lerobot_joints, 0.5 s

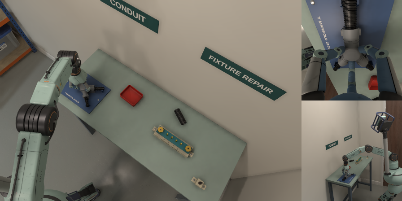R joints -57 57 53 -7 67 68, 351 555 58, 0 -4 -100, 99 -13 0, 36, tips 0 -26 146, 23 13 146, -23 14 145. Torso joints 287. Base. Camera 373 -82 1079, 24 34 -91, 87 -49 5
{"j1.pos": -56.9, "j2.pos": 57.5, "j3.pos": 53.4, "j4.pos": -7.5, "j5.pos": 67.2, "j6.pos": 67.5, "grip.pos": 25, "thumb_x.pos": 0.0, "thumb_y.pos": -25.6, "thumb_z.pos": 146.2, "index_x.pos": 22.8, "index_y.pos": 12.7, "index_z.pos": 145.6, "middle_x.pos": -22.9, "middle_y.pos": 13.6, "middle_z.pos": 145.2, "t1.pos": 287.1, "forward.pos": 0.0, "left.pos": 0.0, "turn_left.pos": 0.0}

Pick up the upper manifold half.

{"j1.pos": -56.9, "j2.pos": 57.8, "j3.pos": 53.7, "j4.pos": -7.5, "j5.pos": 66.5, "j6.pos": 67.5, "grip.pos": 15, "thumb_x.pos": 0.0, "thumb_y.pos": -15.8, "thumb_z.pos": 142.3, "index_x.pos": 10.0, "index_y.pos": 5.4, "index_z.pos": 140.1, "middle_x.pos": -8.4, "middle_y.pos": 6.4, "middle_z.pos": 138.8, "t1.pos": 287.1, "forward.pos": 0.0, "left.pos": 0.0, "turn_left.pos": 0.0}
